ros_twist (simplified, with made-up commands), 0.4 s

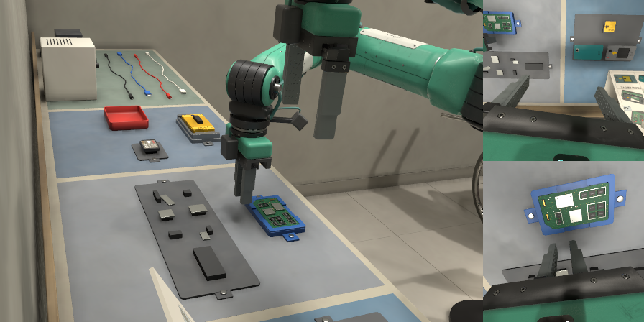R 491 -336 44, 0 0 -100, -16 99 0, 21. L 498 -61 297, 0 0 -100, 0 100 0, 110. Camera 701 462 469, -22 -89 -40, -97 21 8

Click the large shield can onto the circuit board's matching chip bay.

right_twist: {linear: {x: 0.167, y: -0.008, z: -0.014}, angular: {x: 0.01, y: 0.01, z: 0.00}}
right_gripper: {position: 0.034}
left_twist: {linear: {x: 0.001, y: 0.000, z: 0.000}, angular: {x: 0.00, y: 0.00, z: 0.00}}
left_gripper: {position: 0.110}
